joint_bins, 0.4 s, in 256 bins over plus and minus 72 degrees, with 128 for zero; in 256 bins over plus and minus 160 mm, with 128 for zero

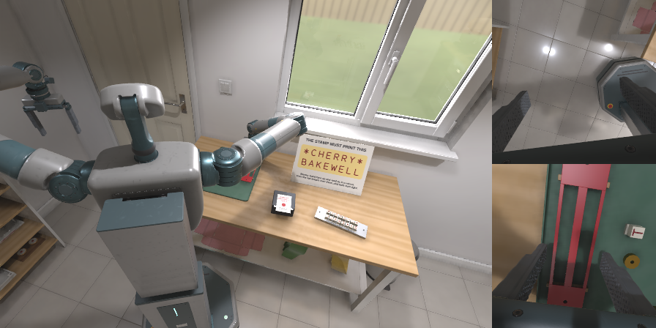R joints 87 56 -120 86 -89 58 57, 600 -460 62, 0 0 -100, 44 90 0, 76. L joints -17 122 24 113 120 -81 32, 474 439 457, 0 0 -100, 0 -100 0, 128. Torso joints 795. Base. Camera -543 -174 1112, 72 -16 -67, -18 -98 4

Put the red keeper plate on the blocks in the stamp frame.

123 126 128 124 128 124 127 152 128 128 128 128 128 128 128 255 128 128 128 128
